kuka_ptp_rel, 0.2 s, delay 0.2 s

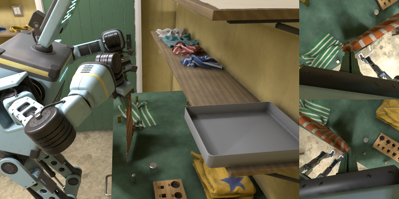R joints 126 60 -80 124 -78 85 22, 426 -211 1130, 24 25 -94, 70 -71 -1, 2. L joints 115 33 -71 120 -90 92 42, 426 69 1113, 24 -24 -94, -71 -71 0, 2. Torso joints 449. Base. Camera 434 -1056 1600, 9 88 -47, 99 -10 0

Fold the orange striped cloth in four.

R: GRIP(3.5)
L: GRIP(5.3)
